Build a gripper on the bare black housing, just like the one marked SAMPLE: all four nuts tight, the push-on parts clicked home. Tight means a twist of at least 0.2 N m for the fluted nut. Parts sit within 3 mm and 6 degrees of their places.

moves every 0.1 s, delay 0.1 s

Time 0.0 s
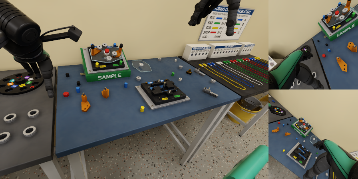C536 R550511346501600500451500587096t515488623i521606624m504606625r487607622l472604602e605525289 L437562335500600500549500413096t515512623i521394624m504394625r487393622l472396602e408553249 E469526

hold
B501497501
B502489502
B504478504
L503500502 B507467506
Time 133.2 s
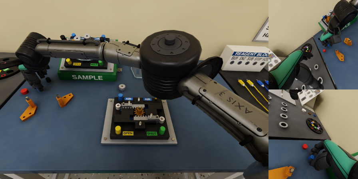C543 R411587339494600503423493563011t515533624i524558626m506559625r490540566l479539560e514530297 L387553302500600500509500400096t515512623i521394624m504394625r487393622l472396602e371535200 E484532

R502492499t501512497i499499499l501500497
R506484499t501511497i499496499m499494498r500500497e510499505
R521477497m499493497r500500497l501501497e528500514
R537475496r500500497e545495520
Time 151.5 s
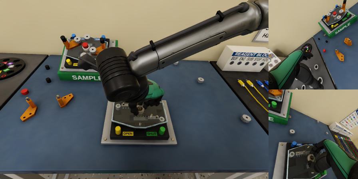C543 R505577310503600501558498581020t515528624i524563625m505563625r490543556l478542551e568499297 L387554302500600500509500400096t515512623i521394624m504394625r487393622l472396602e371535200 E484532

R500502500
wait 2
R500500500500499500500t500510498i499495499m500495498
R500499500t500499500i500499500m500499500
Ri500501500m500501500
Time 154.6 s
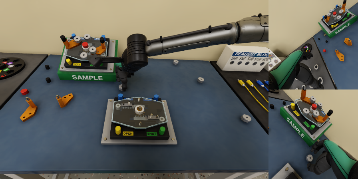C543 R490585346499600502473498596042t515518624i524575626m506576626r490540566l479539559e576510299 L387554302500600500509500400096t515512623i521394624m504394625r487393622l472396602e371535200 E484532

R499505499t500505500i500494500m500494500
R499509499t500511500i500489500m500489500
R499510500t500512500i500489500m500488500
R500507500t500506500i500494500m500494500
Rt500501500i500497500m500496500
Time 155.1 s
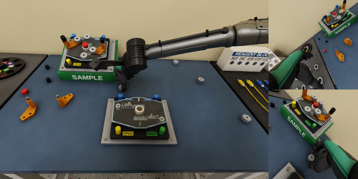C543 R489587346499600502473498596023t515527624i524565626m506566626r490540566l479539559e576511300 L387554302500600500509500400096t515512623i521394624m504394625r487393622l472396602e371535200 E484532

Rt501511497i499494498m500494497r500500499l500500499
R500500500t503524492i498488496m500489495r500500497l500500497
Rt503529489i498486495m499487494
R500500500501500500500t503526491i498488496m499488495r500500497
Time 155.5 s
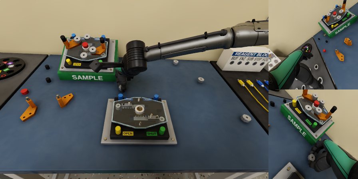C543 R489588345499600502473498596018t515529624i524562625m506563625r490540565l479539558e575512300 L387554302500600500509500400096t515512623i521394624m504394625r487393622l472396602e371535200 E484532

Ri497487496m500487495r500500497l501501498
Rt502523492i497488496m500488495l501501498
R500498500t502520494i498489497m500490496r500500497l501501498
R501492500500499500500t502517495i499490497m500491497r500501497l500500498
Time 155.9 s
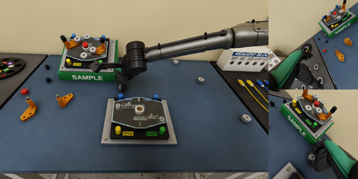C543 R489588346499600503473497596018t515530624i524563625m506563625r490540561l479540555e575512300 L387554302500600500509500400096t515512623i521394624m504394625r487393622l472396602e371535200 E484532

R502482498500496500500t501515495i499491497m500492497l500500498
R505470492500484500500t501514496i498492498m500493497r500501497l500500498e523489487
R509463485500471500500t501512497i498493498l500501498e534489480
R513464481500462500500m500494498r500501498
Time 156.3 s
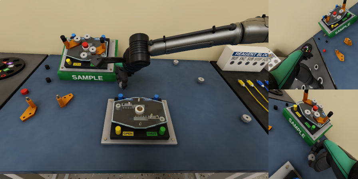C543 R490582344499600503464497593018t515529624i524562625m506563626r490541558l479540553e580510297 L387554302501600500509500400096t515512623i521394624m504394625r487393622l472396602e371535200 E484532

R515473479499457500500
R515479479499455500500i499494498r500502499
R514483479499455501500
R514487478499454501500
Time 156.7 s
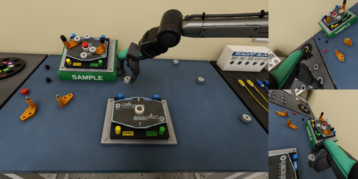C543 R496570336498600502420498559019t515529624i524562626m506563626r490542556l478541551e594511289 L387553302501600500509500400096t515512623i521394624m504394625r487393622l472396602e371535200 E484532

R515490478499453501500e509515497
R515494478499454500500
R514497478499455500500
R512506481499461500500
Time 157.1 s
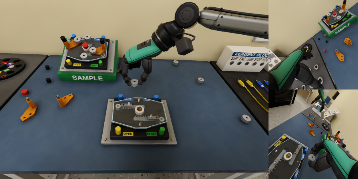C543 R501566328497600500400497500019t515529624i524562625m506563626r490543556l478541551e599518287 L387554302500600500509500400096t515512623i521394624m504394625r487393622l472396602e371535200 E484532

R509513486499470500500
R506516492499482500500
R502515496
R500509499e499500501
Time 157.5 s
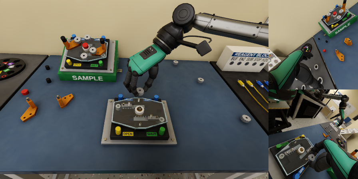C543 R505570322497600498409497458019t515529624i524562625m506563626r490543556l478541551e597522290 L387554302500600500509500400096t515512623i521394624m504394625r487393622l472396602e371535200 E484532

R500504499
hold
hold
R499500500
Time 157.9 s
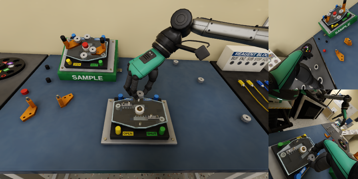C543 R505572321497600498410497457019t515529624i524562625m506563626r490543556l478541551e597522290 L387554302500600500509500400096t515512623i521394624m504394625r487393622l472396602e371535200 E484532

R499501500
R499502500
R500503500
R500505500
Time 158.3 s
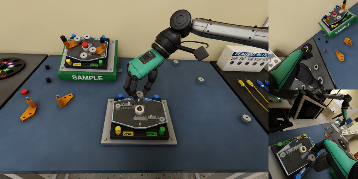C543 R505573321497600498410497457019t515529624i524562625m506563626r490543556l478541551e597522290 L387554302500600500509500400096t515512623i521394624m504394625r487393622l472396602e371535200 E484532

R500507500
R500505499
R500502499
hold
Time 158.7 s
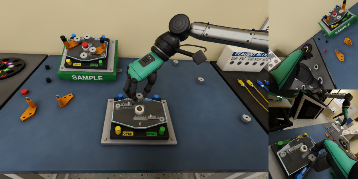C543 R505575321497600498410497457019t515529624i524562625m506563626r490543556l478541551e597523290 L387554302500600500509500400096t515512623i521394624m504394625r487393622l472396602e371535200 E484532

hold
R500501500500515500500
R501501500500531499500
R501501500501541500500e523494478
R501501500501545500500
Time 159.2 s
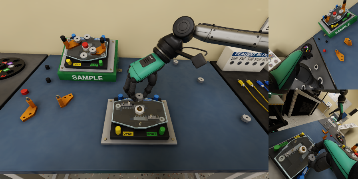C543 R505575321498600498403497476019t515529624i524563625m506563626r490543556l478541551e600523287 L387554302501600500509500400096t515512623i521394624m504394625r487393622l472396602e371535200 E484532

R501500500500546500500
R501501500500545501500
R500501499500544501500
R500500499501545500500
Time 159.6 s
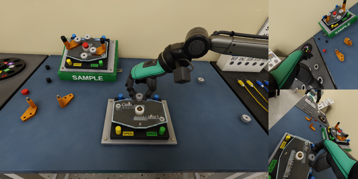C543 R505575321498600500407498537019t515529624i524563625m506563626r490543556l478541551e607520280 L387554302501600500509500400096t515512623i521394624m504394625r487393622l472396602e371535200 E484532

R500501499500547500500
R500500499500549500500
R499500499500553500500e463480528
R499501500500559499500
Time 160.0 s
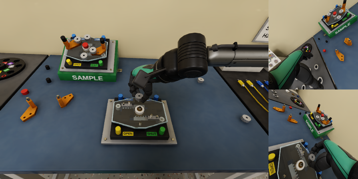C543 R505575321498600502449497586019t514530624i524563626m506564626r490543556l478541551e603517283 L387554302500600500509500400096t515512623i521394624m504394625r487393622l472396602e371535200 E484532

R499500500500562499500e438475535
R499500500500564499500
R500500500500564499500e434483523
R500501499499563498500e435473511
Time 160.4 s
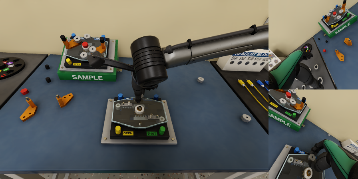C543 R505575321499600503531497595019t514529624i524563625m506564626r490543556l478541551e582508296 L387553302500600500509500400096t515512623i521394624m504394625r487393622l472396602e371535200 E484532

R500500499499563498500e438468501
R499500499499562499500e446471495
R499500500500544500500
R499499500500520500500
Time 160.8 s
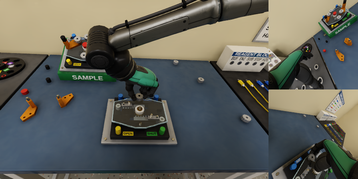C543 R505575321503600502593497536019t514529624i524563626m506564626r490543556l478541551e558498298 L387554302500600500509500400096t515512623i521394624m504394625r487393622l472396602e371535200 E484532

R500500499
hold
Rt502510497i499494498
R500500499500496500500t501504499i500497499m500497499
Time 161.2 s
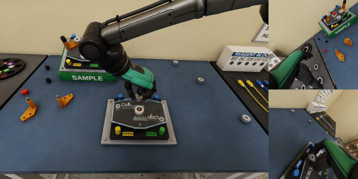C543 R505575321503600501598496519019t514529624i524563626m506564626r490543556l478541551e554497298 L387554302500600500509500400096t515512623i521394624m504394625r487393622l472396602e371535200 E484532

R500499499500492500500t500499500i500501500m500501500e502495497
R500499499500474500500
R500499500500454500500t499498500i499502500m500502500
R500499499500441500500t499498500i500502500m500502500e539491489
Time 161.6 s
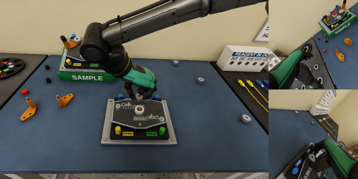C543 R505575321503600501594496535022t515528624i525565626m506565626r490543556l478541551e556495297 L387554302500600500509500400096t515512623i521394624m504394625r487393622l472396602e371535200 E484532

R501499499500437500500t499496500i500504500m500505500
R501499499500437500500t500497500m500504499r500499502l500499504e558503483
R501500499500437500500m500502499r500498506l500499503e569522483
R501500500500438500500r500499504l501497504
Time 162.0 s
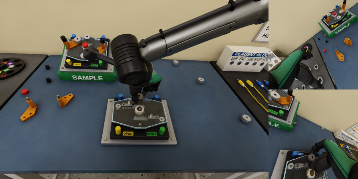C543 R505575321501600502535498594029t514525624i524569626m506570626r490543556l478541552e575494292 L387554302501600500509500400096t515512623i521394624m504394625r487393622l472396602e371535200 E484532

R502500501500439501500t501500500r500497504l501499504
R502499501501445501500i499500500r500498504l501499504e552531473
R502499501501452501500
R501499501500456501500l500500502
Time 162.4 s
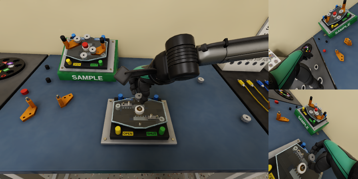C543 R505575321500600502453498588030t515524624i524569626m506570625r490539563l479539557e599507283 L387554302501600500509500400096t515512623i521394624m504394625r487393622l472396602e370535200 E484532

R501500501499458501500r500501501e515523492
R501499502500459501500r500501501e508524499
R501500502500459501500r500501501e503527506
R502500502499456500500e496527513 Le500500499
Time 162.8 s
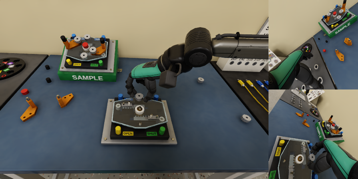C543 R505575321499600501411498546030t515524624i523569626m506570625r490540565l479539559e606516279 L387554302501600500509500400096t515512623i521394624m504394625r487393622l472396602e371535200 E484532

R502501502499453500500e487526519
R500501501498449500500
R499500501498443500500
R499500500499446501500
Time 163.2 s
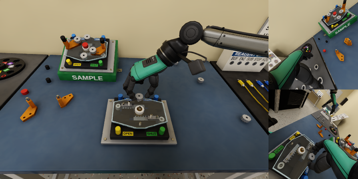C543 R506575321499600500402499483030t515524624i523569626m506570625r490540566l479539559e602525286 L387554302500600500509500400096t515512623i521394624m504394625r487393622l472396602e371535200 E484532

R499499500499466501500
hold
hold
hold
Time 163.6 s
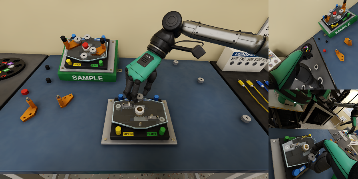C543 R505575321498600498422497437030t515524624i523569626m506570625r490540566l479539559e592527294 L387554302500600500509500400096t515512623i521394624m504394625r487393622l472396602e371535200 E484532

R500500500
Rt500501500i500497500m500499500
Rt500505500i500494500m500495500
R500500500500501500500
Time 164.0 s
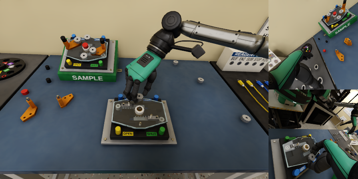C543 R505575321498600498422497437030t515524624i523569626m506570625r490540566l479539559e592527294 L387554302500600500509500400096t515512623i521394624m504394625r487393622l472396602e371535200 E484532

R500500500500505500500t500502500i500498499m500498500
R500500500500510500500t501508498i500495498m500497499r500500499l500500499
R501500500500526500500t501512497i499493498m500496498r500500497l501500497
R501500499500546500500t501513496i499492498m500495497e532497474
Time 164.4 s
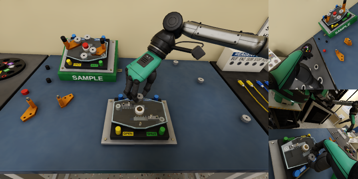C543 R505575321498600498418497443022t515528624i524565625m506566625r490540565l479539559e594527293 L387554302500600500509500400096t515512623i521394624m504394625r487393622l472396602e371535200 E484532

R501499499501555500500t501513496i498491498m499495498r500500497l501501497
R501499499501553501500t502514495i498490497m499493497r500500497l501500497
R500499499501550501500t502516495i498488497m500492497e517494480
R500499500500548501500t503517494i498488496m500491497r499500497l500500498
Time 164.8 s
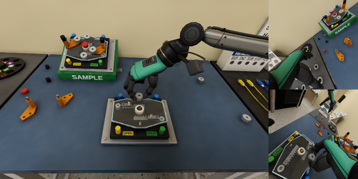C543 R505575321498600500400498507019t515531623i524565626m506566624r491540561l479539555e605526283 L387553302500600500509500400096t515512623i521394624m504394625r487393622l472396602e371535200 E484532

R500499500500547501500t502517494m500492497l500500498
R500499499500547500500t502516494m500493497r500501497
R499499499501549500500t501515495r500501498l500501498
R499499500501551500500
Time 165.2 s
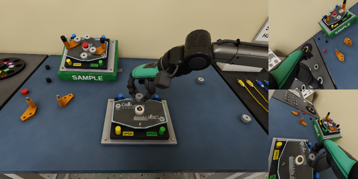C543 R505575321498600501425498567019t515531623i524565625m506565624r490540558l479539553e607524280 L387554302500600500509500400096t515512623i521394624m504394625r487393622l472396602e371535200 E484532

R499498500500556500500t502516495r499501499
R499498500500560500500e448482538
R499498500500563500500r500501499l500501499
R499498500500563499500e434482531
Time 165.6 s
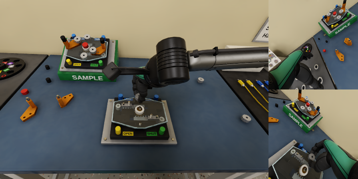C543 R505575321499600502493498600019t515530623i524565625m506565624r490541557l479540552e594519292 L387554302500600500509500400096t515512623i521394624m504394625r487393622l472396602e371535200 E484532

R499499500500563499500e433469520 Le500499500
R499499500500563498500i499490497r500502499l500501500e435456507
R500498500499564499500e439451495
R500498500499562499500e445456488
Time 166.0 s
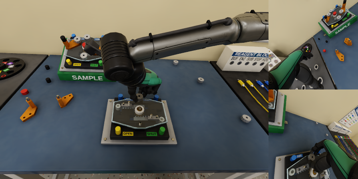C543 R505576321502600503572497569019t515530623i524564625m506564624r490542556l478542551e568508301 L387554302500600500509500400096t515512623i521394624m504394625r487393622l472396602e371535200 E484532

R499497500500542500500e464473490
R500497500500518500500
hold
Rt502514496i498491497m499495498
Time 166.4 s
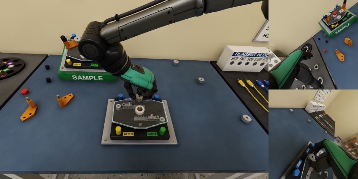C543 R505575321504600501599496516019t515530623i524564625m507565624r490543555l478542551e554496297 L387554302500600500509500400096t515512623i521394624m504394625r487393622l472396602e371535199 E484532

Rt502511497i498493498m500496499
R500498500500498500500t500504499i499497500m500499500
R500498499500495500500t500499500i501500500m501500500
R500499499500486500500i500501500m500501500
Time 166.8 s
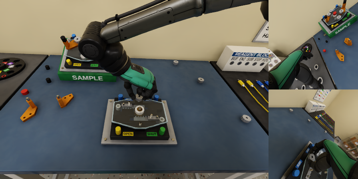C543 R505575321504600501599496516020t515529624i524565625m506565625r490543555l478542551e554496298 L387554302501600500509500400096t515512623i521394624m504394625r487393622l472396602e371535200 E484532

R500499499500475500500t500499500i500502500m500502500e510493495
R501500500500460500500t500498500i500502500m500503500
R501500500500447500500e534491490
R501500499500439500500
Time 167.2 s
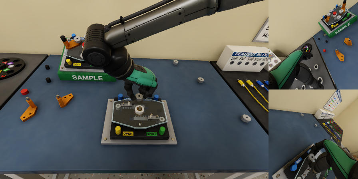C543 R505575321503600502588496548024t515528624i524567626m506567625r490543555l478542551e558494296 L387554302501600500509500400096t515512623i521394624m504394625r487393622l472396602e371535200 E484532

R501499498500437500500m500499500
R501500498500437500500t500499500i499502500m500499500r500499502l500500502e568520485
R501500499500440500500t500498500m500501500r500498506l501498505e572537484
R502500500501459500500r500498504l501497505
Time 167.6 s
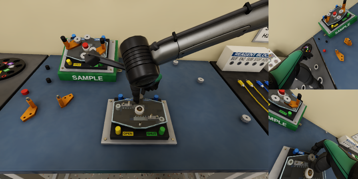C543 R505575321501600502519498598026t515526624i525568626m507568625r490543556l478542551e580496291 L387554302501600500509500400096t515512623i521394624m504394625r487393622l472396602e371535200 E484532

R502499501501482501500l501498505
Rr500498503l500499504
R499500500r500498504l500500502
Rl500500502
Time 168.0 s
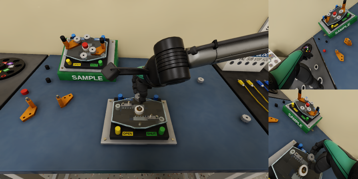C543 R505575321500600503482497598029t515525624i524569626m507569625r490541561l479539558e593504287 L387554302500600500509500400096t515512623i521394624m504394625r487393622l472396602e371535200 E484532

Rr500500502
R501500500
R501500500r500501501
Rr500501501
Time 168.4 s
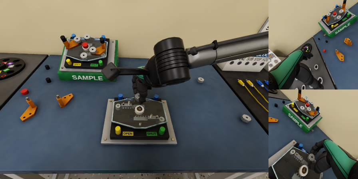C543 R505575321500600503483497598029t515525624i524569626m507569625r490540565l478539559e593504287 L387554302500600500509500400096t515512623i521394624m504394625r487393622l472396602e371535200 E484532

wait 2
R500500500500501500500t500503501i500495500m500496501
R500500500500502500500
R500500500500504500500t500504500m500495500
R500499499500507500500i500498499m500499499
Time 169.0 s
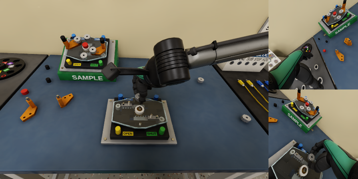C543 R505575321500600503484497599024t515526625i524566626m507567626r490540566l478539560e593504287 L387554302500600500509500400096t515512623i521394624m504394625r487393622l472396602e371535200 E484532

R500499499500514500500t501508497i499495498m499497498r500500498l501500498
R499500500500522500500t501512497i499493498m499495498r500500497
R499500500500538500500t502514496i499492498m500494498l501500497
R499499500500553500500t503518494i498490497m500493497r500500497e444487520
